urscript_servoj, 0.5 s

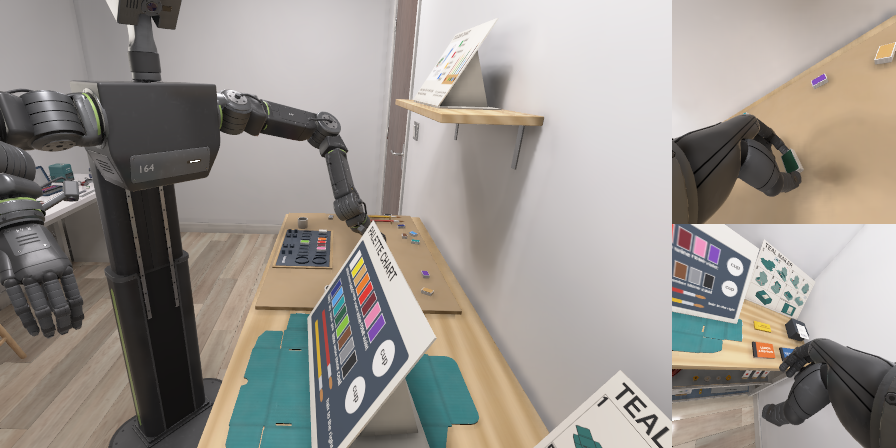R joints 119 85 -124 125 63 -57 47, 463 -339 278, 0 0 -100, 100 2 0, 47, tips 13 9 104, 18 69 105, 3 69 105, -11 69 102, -23 71 92. L joints 53 76 -97 103 28 -66 123, 399 480 43, 0 0 -100, -40 -92 1, 14, tips 13 -20 104, 13 -58 105, 6 -36 59, -8 -34 52, -18 -33 48. Torso joints 865. Base. Camera 985 -431 563, -59 72 -36, 77 64 3
servoj([2.0784, 1.4899, -2.1671, 2.1837, 1.0913, -0.9916, 0.8243]) # right
rq_move(108) # right
set_thumb([0.013, 0.009, 0.104]) # right
set_index([0.018, 0.069, 0.105]) # right
set_middle([0.003, 0.069, 0.105]) # right
set_ring([-0.011, 0.069, 0.102]) # right
set_little([-0.023, 0.071, 0.092]) # right
servoj([0.9307, 1.3282, -1.6899, 1.7932, 0.4941, -1.1487, 2.1443]) # left
rq_move(209) # left
set_thumb([0.013, -0.020, 0.104]) # left
set_index([0.013, -0.058, 0.105]) # left
set_middle([0.006, -0.036, 0.059]) # left
set_ring([-0.008, -0.034, 0.052]) # left
set_little([-0.018, -0.033, 0.048]) # left
set_torso([0.865])
set_base([0.000, 0.000, 0.0000])

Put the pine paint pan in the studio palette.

servoj([2.0811, 1.4880, -2.1649, 2.1814, 1.0971, -0.9945, 0.8214]) # right
set_thumb([0.012, 0.010, 0.104]) # right
set_ring([-0.010, 0.069, 0.102]) # right
set_little([-0.023, 0.070, 0.091]) # right
servoj([0.8259, 1.7502, -1.8389, 2.2474, 0.1167, -1.0160, 2.2202]) # left
rq_move(255) # left
set_thumb([0.014, -0.033, 0.101]) # left
set_index([0.014, -0.045, 0.102]) # left
set_middle([0.006, -0.036, 0.055]) # left
set_ring([-0.008, -0.034, 0.049]) # left
set_little([-0.018, -0.034, 0.044]) # left
set_torso([0.863])
set_base([0.000, 0.000, -0.0002])
